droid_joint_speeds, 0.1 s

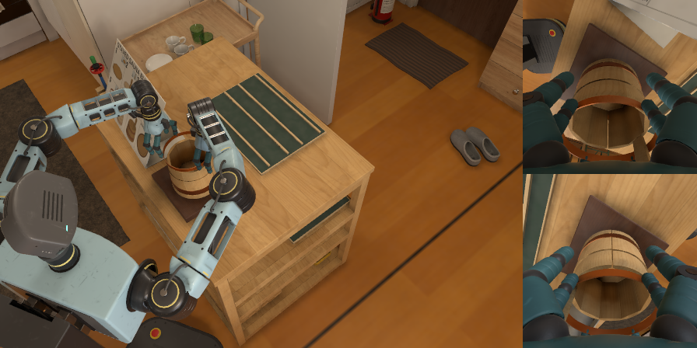R joints 102 14 -106 61 -72 83 47, 577 -73 198, 0 3 -100, -100 3 0, 80, tips 19 -48 131, 19 48 131, -19 49 131, -19 -49 131. L joints 100 18 -103 62 -76 85 40, 584 105 197, 0 -3 -100, 100 -4 0, 80, tips 18 48 131, 19 -48 131, -19 -49 131, -19 49 131. Torso joints 765. Base. Camera -144 -574 1328, 52 23 -82, 35 -94 -5

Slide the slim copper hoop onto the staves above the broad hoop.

[-0.08, 0.09, -0.05, 0.12, -0.06, -0.12, 0.02, 0.28, 0.000, 0.000, 0.000, 0.000, 0.000, 0.000, 0.000, 0.000, 0.000, 0.000, 0.000, 0.000, -0.10, -0.05, -0.04, -0.02, -0.05, -0.11, 0.02, 0.28, 0.000, 0.000, 0.000, 0.000, 0.000, 0.000, 0.000, 0.016, -0.007, 0.000, -0.010, 0.007, 0.000, 0.000, 0.000, 0.00]
